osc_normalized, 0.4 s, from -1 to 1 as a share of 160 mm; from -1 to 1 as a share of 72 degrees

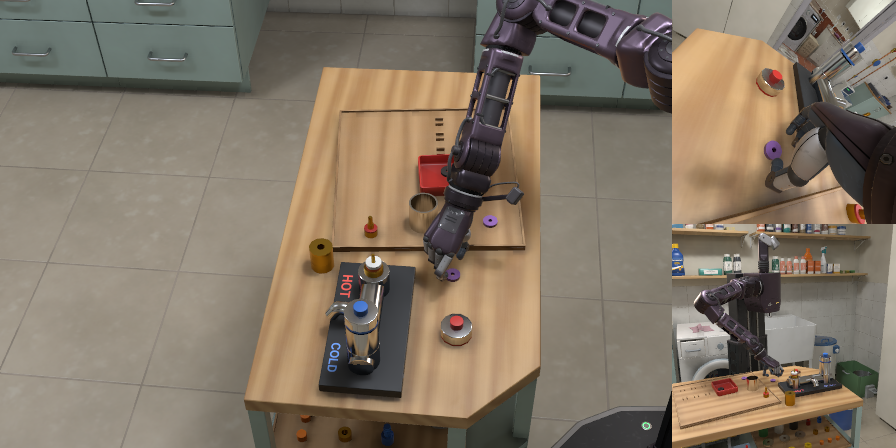R 363 -276 20, 0 0 -100, 82 57 0, 24, tips 13 14 90, 13 65 92, 6 36 62, -8 34 55, -18 33 50. Base. Camera 885 755 1319, -21 -67 -72, -93 35 -6

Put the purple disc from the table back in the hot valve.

[-0.002, 0.002, -0.113, 0.000, 0.000, -0.014, 0.40, 0.000, 0.000, 0.000, 0.000, 0.000, 0.000, 0.000, 0.000, 0.000, 0.000, 0.000, 0.000, 0.000, 0.000, 0.000, 0.000, 0.000, 0.000]
